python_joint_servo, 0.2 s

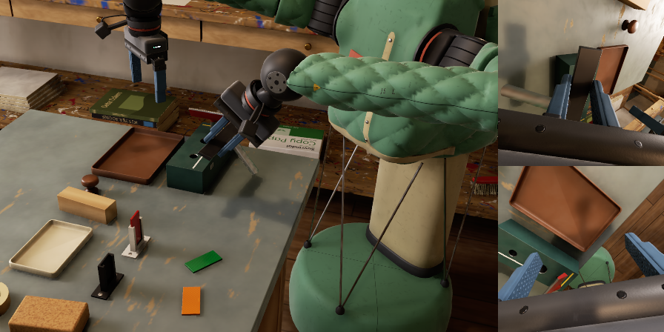R joints 105 37 -89 106 104 -96 70, 719 -82 155, 0 0 -100, 0 -100 0, 110. L joints 123 59 -114 123 103 -47 94, 696 172 132, 34 -52 -78, 43 -66 62, 26. Torso joints 452. Camera 1192 1017 682, -48 -71 -52, -84 54 3
right.servo_j([1.840, 0.643, -1.549, 1.853, 1.823, -1.683, 1.227])
right.gripper.move(0.110)
left.servo_j([2.143, 1.038, -1.995, 2.155, 1.795, -0.813, 1.644])
left.gripper.move(0.026)
torso.move(0.452)

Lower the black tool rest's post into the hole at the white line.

left.servo_j([2.122, 1.072, -1.978, 2.186, 1.720, -0.666, 1.709])
left.gripper.move(0.018)
